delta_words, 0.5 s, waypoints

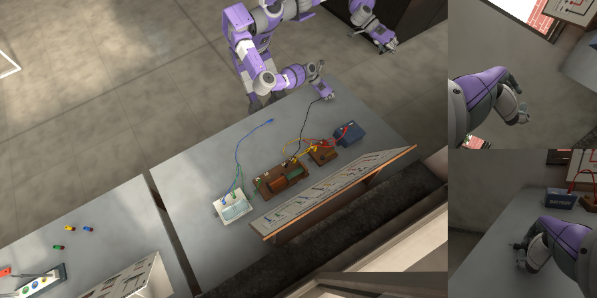R 474 1161 912, 47 86 22, 42 0 -91, 2, tips 18 33 107, 18 57 109, 6 43 74, -10 40 66. L 690 915 943, 59 77 -25, -26 47 84, 13, tips 17 -27 106, 17 -68 108, 6 -43 74, -10 -40 66. Base. Camera 1158, -10 88 45, 99 12 0

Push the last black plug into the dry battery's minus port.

R left 1 up 28 tipaway 0 close 2t500503498i500496497m500500495r500500495 L right 0 open 1t500501500i500500500m500500500r500500500 B500500500
